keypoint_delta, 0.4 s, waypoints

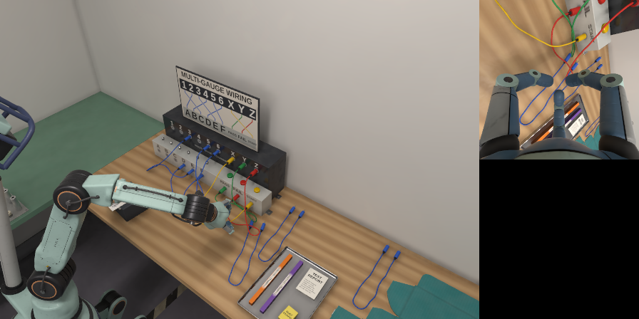R -75 1046 907, 30 80 52, 95 -31 -8, 22, tips 0 -18 132, 17 10 133, -16 9 132. Base. Camera 1186, -2 65 76, 100 3 0

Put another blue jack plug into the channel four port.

R517522420481511486491512493i500500500m501500500
